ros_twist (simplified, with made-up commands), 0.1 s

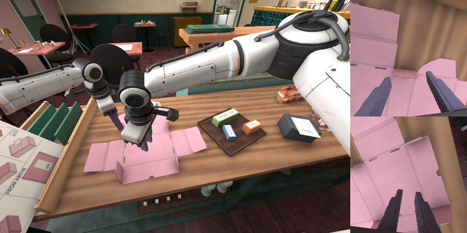R 456 24 121, 20 4 -98, -86 48 -16, 26. L 624 148 99, 16 -4 -99, 93 33 14, 74. Base. Head -12 42. Camera 152 -17 515, 73 -16 -67, -21 -98 0

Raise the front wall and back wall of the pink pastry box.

right_twist: {linear: {x: -0.201, y: 0.183, z: -0.002}, angular: {x: -0.32, y: 0.09, z: 1.13}}
right_gripper: {position: 0.026}
left_twist: {linear: {x: 0.003, y: -0.032, z: -0.010}, angular: {x: 0.32, y: 0.07, z: -1.20}}
left_gripper: {position: 0.074}
cmd_vel: {linear: {x: 0.000, y: 0.000}, angular: {z: 0.00}}
head: {pan: 0.00, tilt: 0.00}
